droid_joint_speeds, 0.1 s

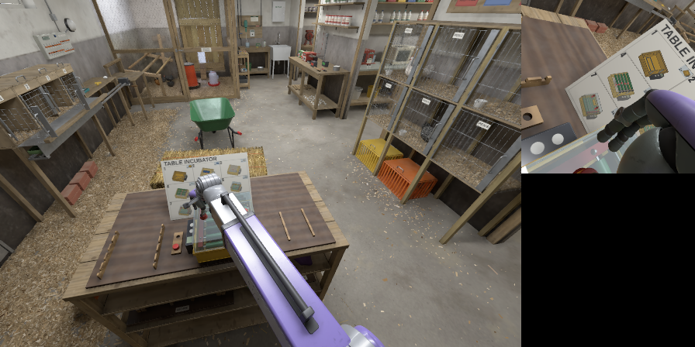R joints -17 94 78 5 -58 -9, 674 217 1041, -1 -1 -100, 91 41 -1, 32, tips 15 24 120, 24 72 123, 7 71 123, -8 32 78, -18 32 70. Torso joints 704. Base. Camera 34 145 1697, 75 -23 -62, -29 -96 0

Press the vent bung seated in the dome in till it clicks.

[0.00, 0.30, 0.029, -0.04, -0.43, 0.06, 0.64, 0.000, 0.000, 0.000, 0.000, 0.000, 0.000, 0.000, 0.000, 0.000, 0.000, 0.000, 0.000, 0.000, 0.000, 0.000, 0.000, 0.000, 0.000, 0.00]
